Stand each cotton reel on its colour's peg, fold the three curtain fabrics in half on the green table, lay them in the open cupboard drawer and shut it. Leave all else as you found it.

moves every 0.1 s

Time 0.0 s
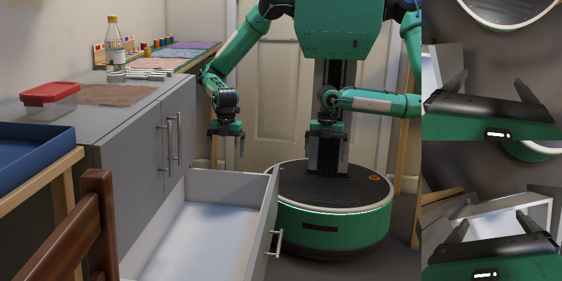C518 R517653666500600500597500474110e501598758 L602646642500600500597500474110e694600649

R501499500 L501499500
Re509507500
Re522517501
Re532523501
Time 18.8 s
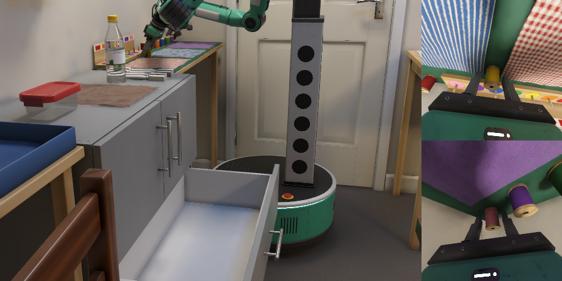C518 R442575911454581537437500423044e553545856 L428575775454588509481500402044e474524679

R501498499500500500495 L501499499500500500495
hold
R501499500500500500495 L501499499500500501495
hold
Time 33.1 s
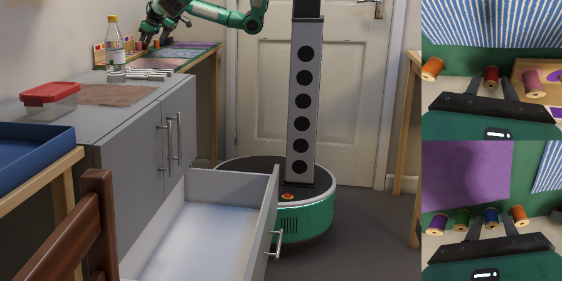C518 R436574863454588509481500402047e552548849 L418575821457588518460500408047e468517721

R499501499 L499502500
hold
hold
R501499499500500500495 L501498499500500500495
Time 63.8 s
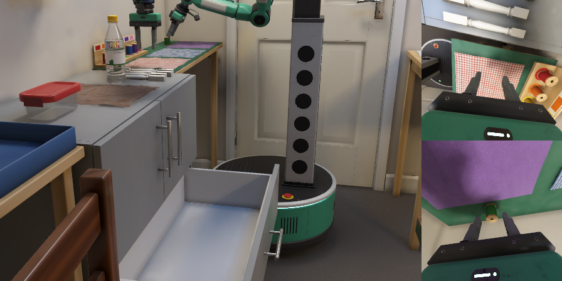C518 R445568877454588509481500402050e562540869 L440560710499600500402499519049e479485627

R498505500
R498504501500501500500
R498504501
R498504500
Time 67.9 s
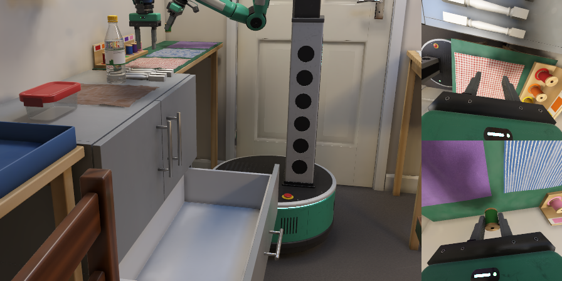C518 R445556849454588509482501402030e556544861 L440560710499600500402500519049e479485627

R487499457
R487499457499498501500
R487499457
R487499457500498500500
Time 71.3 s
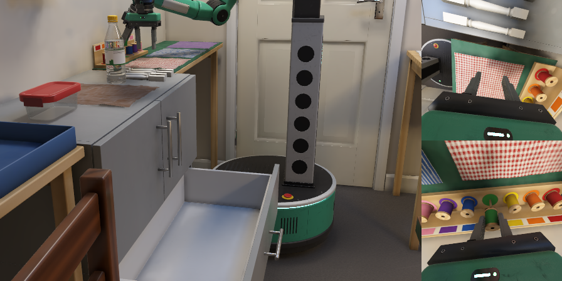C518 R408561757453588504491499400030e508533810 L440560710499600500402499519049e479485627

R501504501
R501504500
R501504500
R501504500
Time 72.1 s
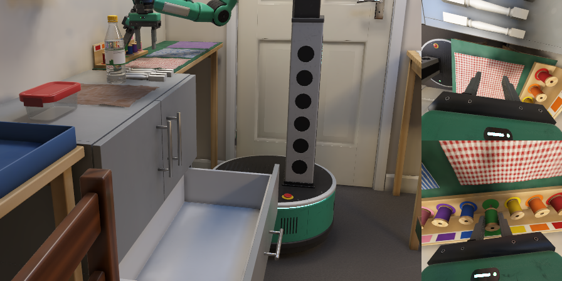C518 R408565757453588504491499400030e509534810 L440560710499600500402499519049e479485627

R501504501
R502505501
R502506501
R502505501
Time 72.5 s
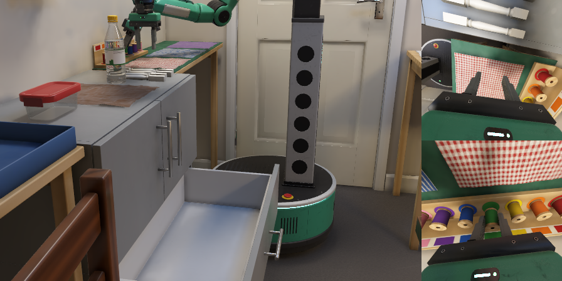C518 R408568757453588504491499400030e510534810 L440560710499600500402499519049e479485627

R502505501
R502505501
R502504501
R502503501
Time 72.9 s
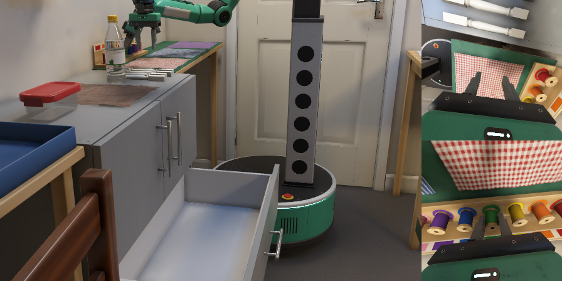C518 R408570757453588504491499400030e510535810 L440560710499600500402499519049e479485627

R501502501
hold
hold
R502498501500500500513
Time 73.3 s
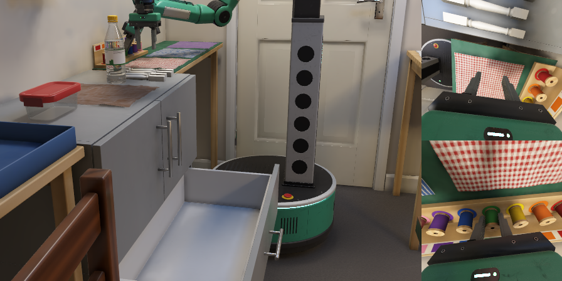C518 R408571757453588504491499400030e510535810 L440560710499600500402499519049e479485627

hold
hold
hold
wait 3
R501496500
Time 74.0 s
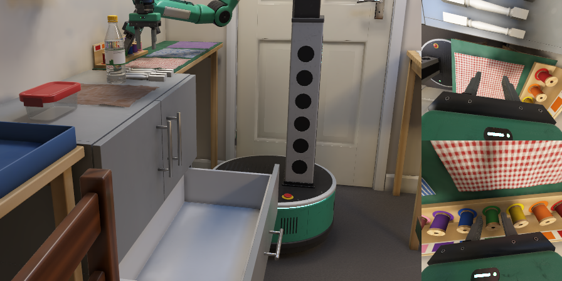C518 R409571757453588504491500400043e510535810 L440560710499600500402499519049e479485627

R501493500e497491500 L501500500e500497502
R501489501e497486500 Le500493503
R501486501e498484499 Le499492504
R502485501e498484498 Le499492504
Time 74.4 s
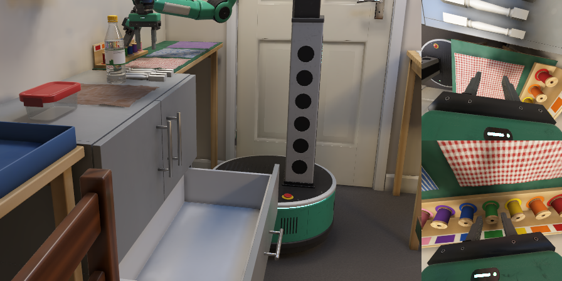C518 R408566757453588504491500400043e510530810 L440560710500600500402500519049e479482628

R501482501e498481498 Le499490504
R501480501e498479499 L502499501e500489505
R501479500e498478499 Le500489505
R501479501e498478499 Le500488505
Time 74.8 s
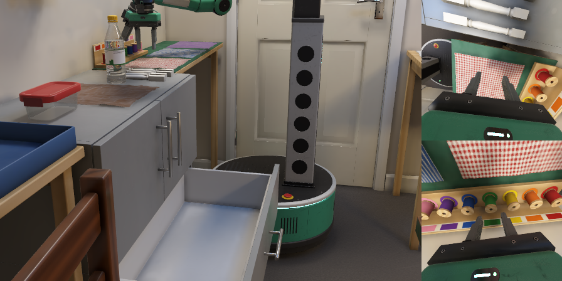C518 R408557757453588504491499400043e510522810 L440560710499600500402500519049e479477630

R501479501e498478498 Le499488505
R501480501e498479499 Le499489505
R502482500e498481499 Le500491505
R502484501e498483499 Le500492504
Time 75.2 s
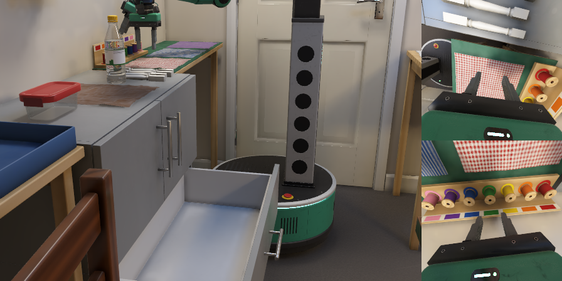C518 R408549757453588504491500400043e510514810 L440561710500600500402500519049e479472632

R501486501e498486498 Le500493504
R501489501e498489498 L501498501
R501493500e498493499
hold
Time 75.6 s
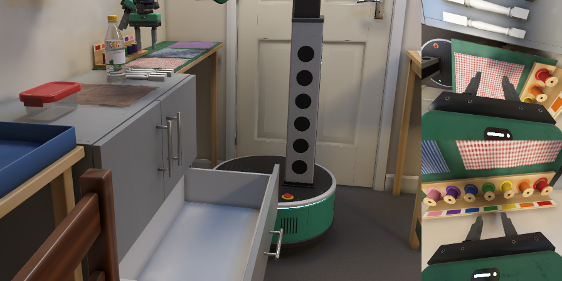C518 R408546757453588504491499400043e510509810 L440560710499600500402499519049e479470633

R501498501
hold
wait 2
R503499501499502499500
R506500501499505499500
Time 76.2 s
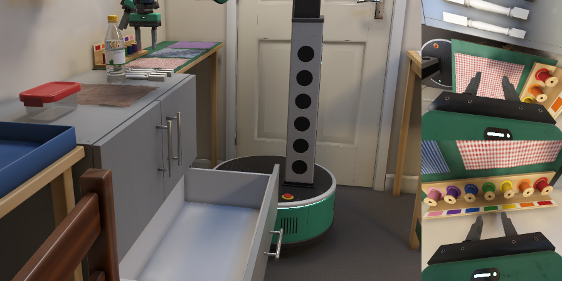C518 R409546757454588504490499400043e510509810 L440560710499600500402499519049e479470633

R508501501498507499500e499499500
R510502502498509498500e497498505
R511502503497512498500e498499502
R513503501496514498500e500501500
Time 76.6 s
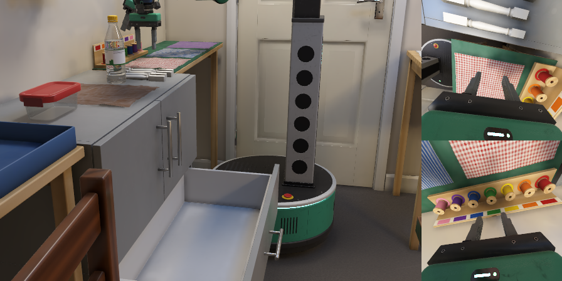C518 R412547758457590507476496403043e510510810 L440560710499600500402499519049e479470633

R515503501496514497500e500500501
R515503502496514497503e502501498
R514504502496515497500e504502494
R514504502496515497500e502501497
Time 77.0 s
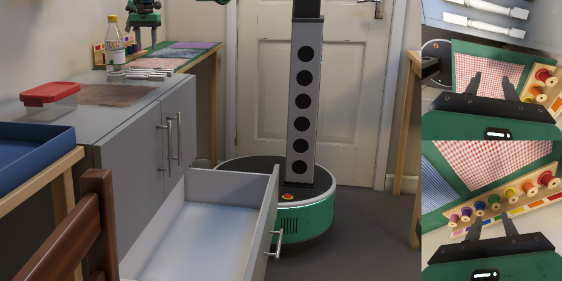C518 R418549758463592511456492411046e512511810 L440560710499600500402499519049e479470633

R514503501496514497500e500500501
R515503501496514497500e502501500
R515504501496514497500e502501500
R515504501496514497500e500500502
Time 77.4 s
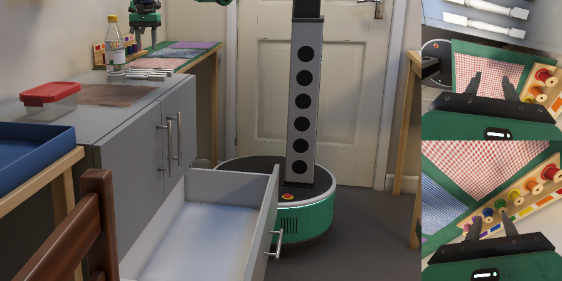C518 R424551759469594512437490423046e513512810 L440560710499600500402499519049e479470633

R514503502497514497500e501501500
R514503502497514498500e502501499
R514503501496515498500e504502499
R514504501496515497500e503502500
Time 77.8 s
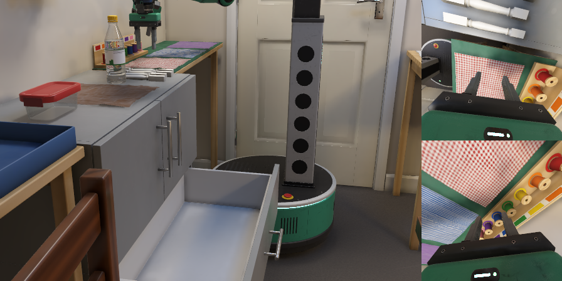C518 R429553759476596513422489439046e515513811 L440560710499600500402499519049e479470633

R515504501496514497500e504502498
R515503501496514497500e503502501
R514503501496514497500e501501503
R514504501496514497503e503502501
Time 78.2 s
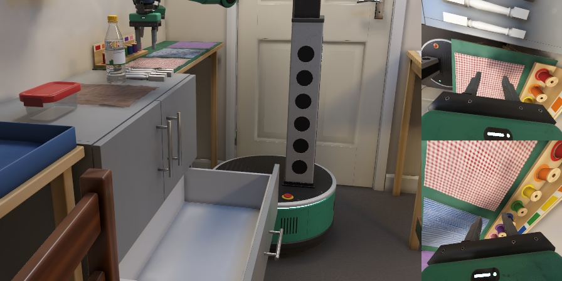C518 R435555759483598512410490458046e517514812 L440560710499600500402499519049e479470633

R514503500496514497500e504502501
R515503500496514497500e503502504
R515503500496514497500e505503502
R514504501496515497500e509504497
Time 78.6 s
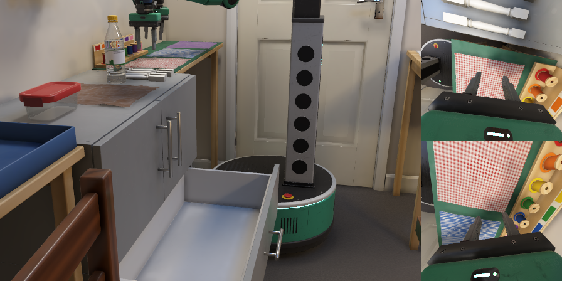C518 R441557759490599509403492479049e519516813 L440560710499600500402499519049e479470633

R514504501496515498500e510504494
R514503500496514498500e508503499
R514503500496514497500e504503504
R514504501497514497500e506504502
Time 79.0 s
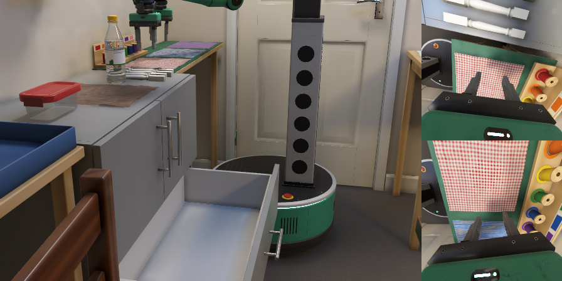C518 R447559759496600504400496501049e523517813 L440560710499600500402499519049e479470633

R513503500497512498500e509504497
R511501499497510498500e509503495
R508501500498508498500
R506501501498506499500
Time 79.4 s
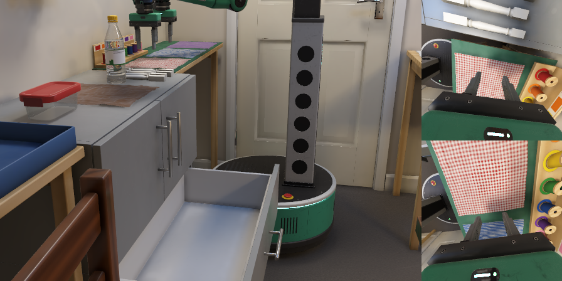C518 R451560759500600501401500517049e528519812 L440560710499600500402499519049e479470633

R503500501
hold
hold
R502502500 L502502500
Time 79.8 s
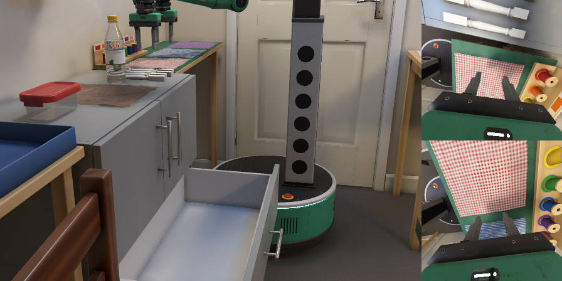C518 R452560759500600500402500519049e529520812 L440560710499600500402499519049e479470633

R502506500 L502506500
R502511499 L502511500
R502514499 L502514500
R503517499 L503518499500501500500
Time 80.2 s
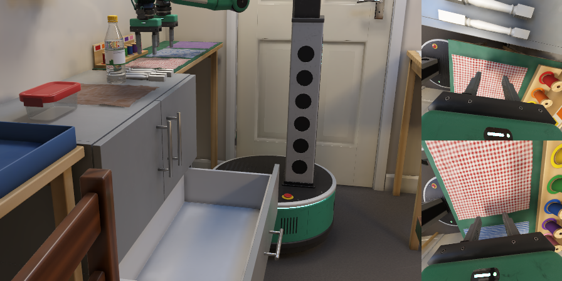C518 R452566759500600500402500519049e529520811 L440566709499600500402500519049e479472634

R503519498500500500500 L503520499
R503518498 L503519500
R502515499 L503516500500500500500
R502511500 L502512500
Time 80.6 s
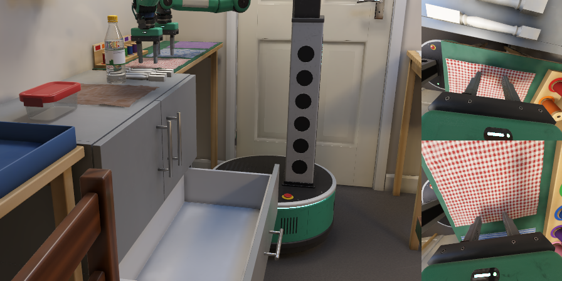C518 R453574758500600500402500520049e531520810 L441574709500600500402500520049e480476636

R502508500 L502508500
L501503500500500500500
hold
L501499501
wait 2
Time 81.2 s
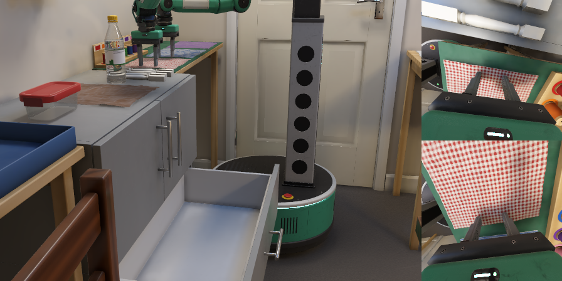C518 R453575758500600500402500519049e531520810 L441576709500600500402500520049e480477637

hold
R501500501
R501502501 L501500500
R502502501 L501501500
R502502500 L501502501
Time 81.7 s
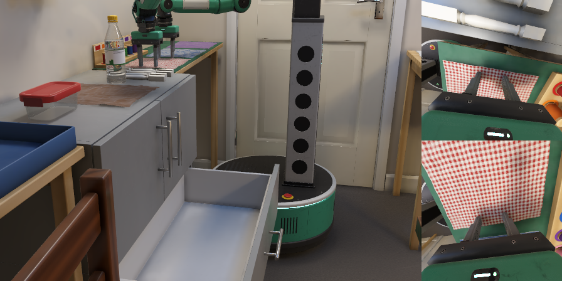C518 R453576758500600500402500519049e531520810 L441577709500600500402500520049e480477637

R501502500 L501502501
R501502500 L501502501
R501502501 L501502500
R501502501 L501501500
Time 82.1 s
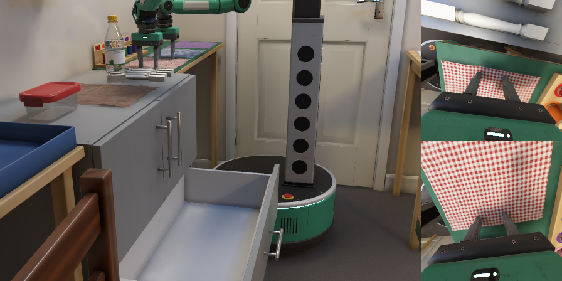C518 R453577758500600500402500519049e531520810 L441578709500600500402500520049e480478637

R501502501 L501501501
R501502500 L501502501
R501502500
R501503501
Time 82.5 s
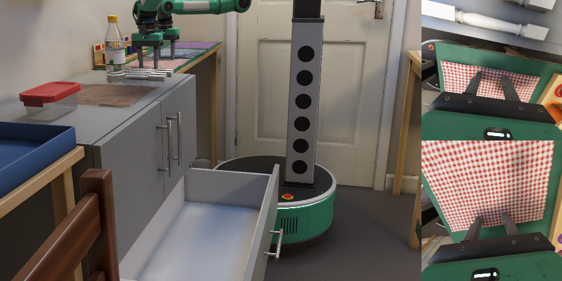C518 R453578758500600500402500520049e531520809 L441578709499600500402500519049e480478637

R501503501500500500497 L501502501500500499497
R501503501500500500497
hold
R501502501
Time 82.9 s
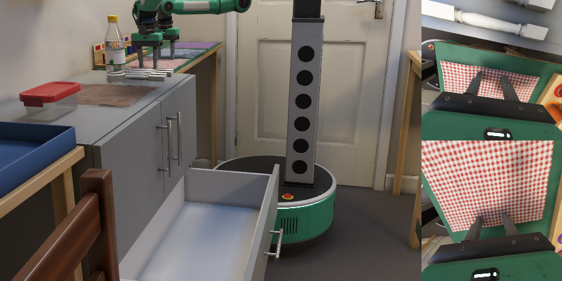C518 R453578758500600500402500519047e531520809 L441578709500600500402500519046e480478637

R501502501500500500494 L502502500500500499496
hold
hold
L503501500
R501502501500500500496 L503501500499500499495
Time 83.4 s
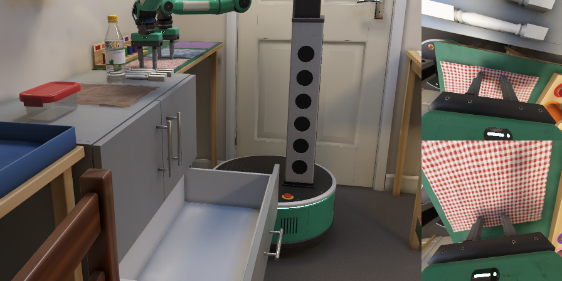C518 R453578758500600500402500520038e531520809 L441578709500600500402500519038e480478637

L503502500
hold
L503502500
R502502501500500500495 L503502500500501499496
hold
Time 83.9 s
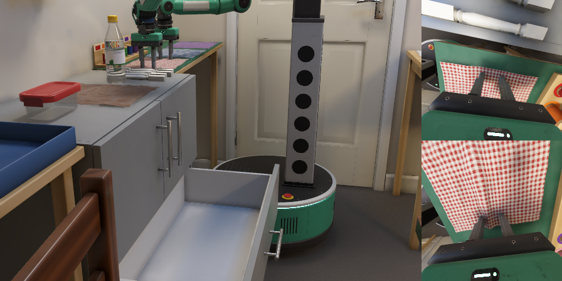C518 R453578758500600500402500519034e531520809 L441578709500600500402500520034e480478637

L503502500
hold
R502502501500500499496 L503502500500500499495
hold
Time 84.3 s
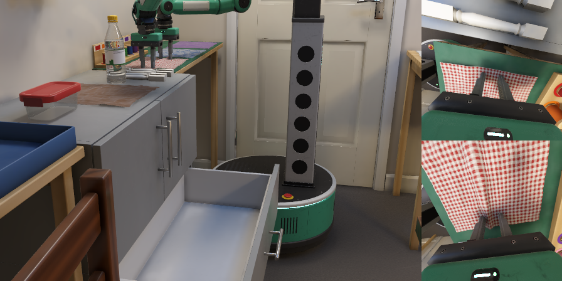C518 R453578758500600500402500519030e531520809 L441578709500600501402499520030e480478637

hold
hold
R502502501500500500496 L503502500499500499496
hold
hold
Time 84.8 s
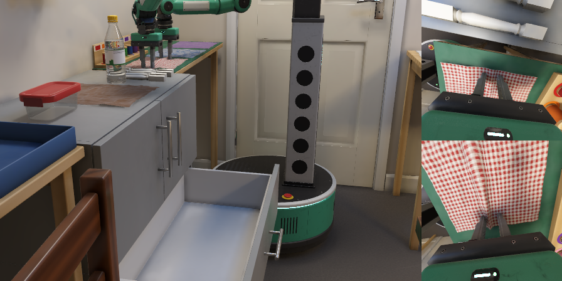C518 R453578758500600500402500519026e531520809 L441578709500600500402500520026e480478637

hold
R502503501500500500495 L504502500500500499495
hold
R502502501 L503502500
hold
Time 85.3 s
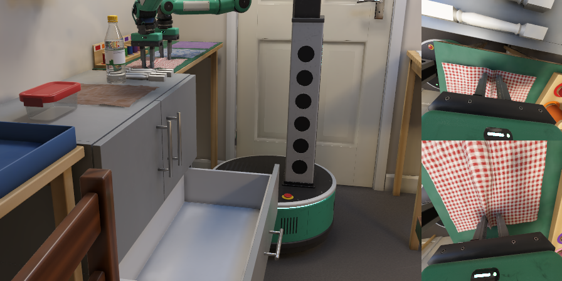C518 R453578758500600500402500519022e531520809 L441578709500600500402500520022e480478637

R502502501500500499496 L503502500500500499496
hold
hold
R502503501 L503502500499500500500
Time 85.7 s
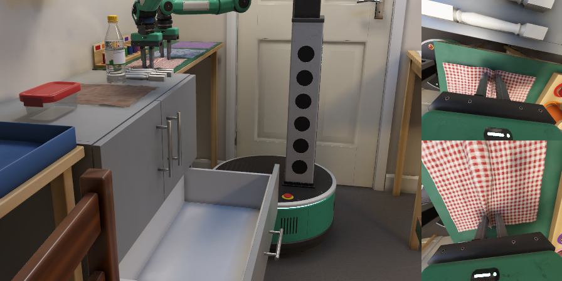C518 R453578758500600500402500519018e531520809 L441578709500600501402500520019e480478637

R502503501500500500495 L503502500499500500495
R502502501
hold
hold
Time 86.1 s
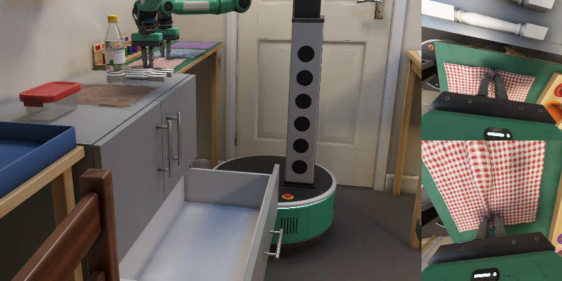C518 R453578758500600500402500519014e531520809 L441578709500600500402500520014e480478637

R502503501500500500493 L502502500500500499493
R502503501500500500493 L502502500500500499493
R501502502 L502502500500500500495
R501502502501500499495
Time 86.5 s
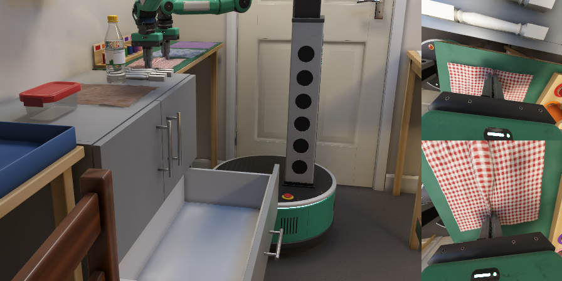C518 R453578757500600500402500519002e531520809 L441578709499600500402499520002e480478637

hold
R501502502500500500500
hold
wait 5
R500499502 L502499500
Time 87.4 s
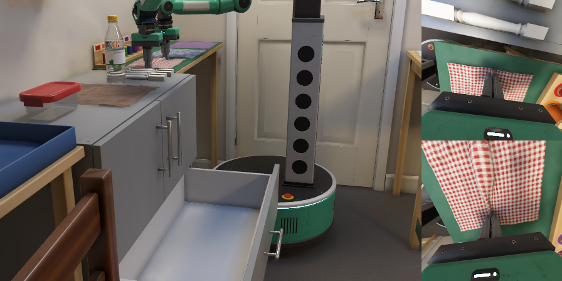C518 R453578757500600500402500519002e531520809 L441578709500600500402499520002e480478637

R500496502 L501496500
R500490501 L500490501
R500485501 L500484501
R500481501 L500481501
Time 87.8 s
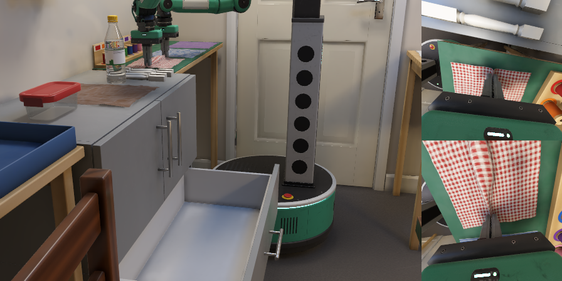C518 R452575758500600500402500519002e531520809 L441575709500600500402500520002e480476636

R499479501 L499479501499500499500
R497478501e488496506 L497479502
R495479501500501500500e483494512 L495479502
R492480503e484494508 L493480502
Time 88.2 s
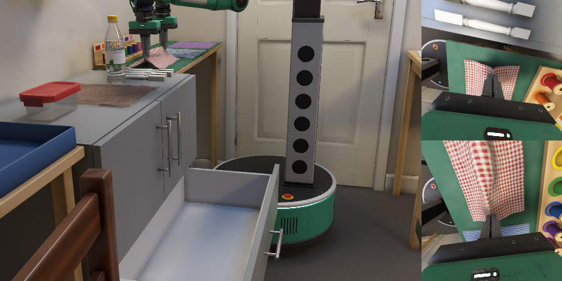C518 R451566758500600500402500520002e527519812 L439566709501600500402501520002e479473635

R491481503500500500500e486494502 L491480503
R490481503 L490481503
R489482503 L489482503
R488483504 L488483504
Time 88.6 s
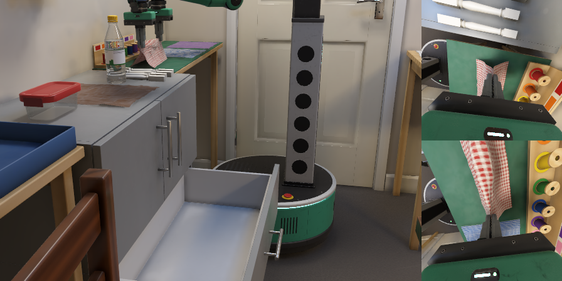C518 R446558759500600500402500520002e522517812 L434558710501600500402501519002e477470634

R488484504 L487484505
R489485504 L489486504
R491488503 L491487503
R493490502 L493490502
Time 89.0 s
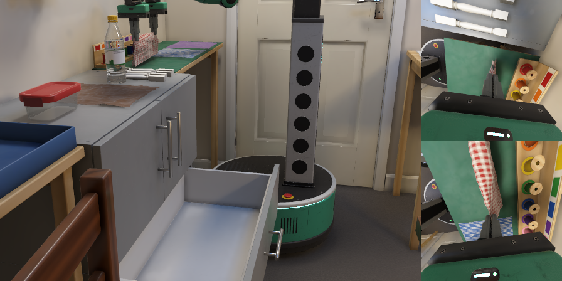C518 R441552760500600500402500520002e518514812 L429552711501600500402501519002e475468636

R496493501 L496493502
R498496501 L498496501
hold
hold
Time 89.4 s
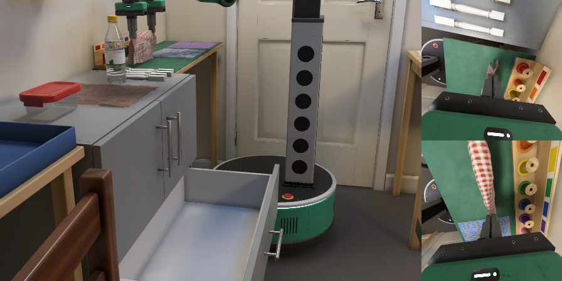C518 R439550760500600500402500520002e516513811 L427551711501600500402501520002e474467636

hold
hold
L502499501
hold
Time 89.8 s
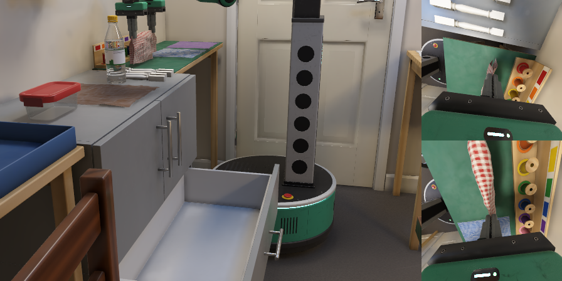C518 R439550760500600500402500520002e516513811 L428551711501600500402501520002e474467636

L502499501
hold
hold
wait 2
R503500500 L503500500
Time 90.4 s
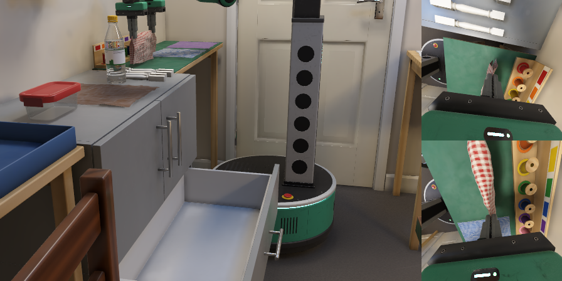C518 R439550760500600500402500520002e516513811 L428551712501600500402501520002e474468636

R505502500 L505502500
R507504500 L507504499
R509506499 L508505499
R512507498 L510507498500500501500
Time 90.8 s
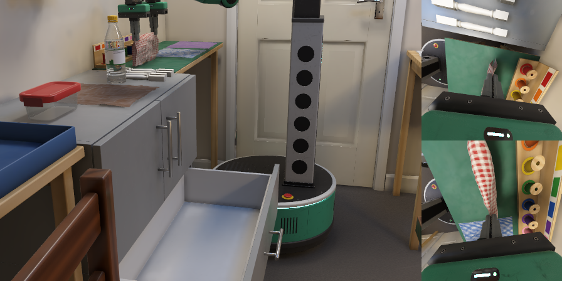C518 R442553760500600500402500520002e518515811 L430553711501600500402501520002e475468635

R513508498 L512509498
R512509498 L513509498
R512510498 L512509499
R512509498 L512509499
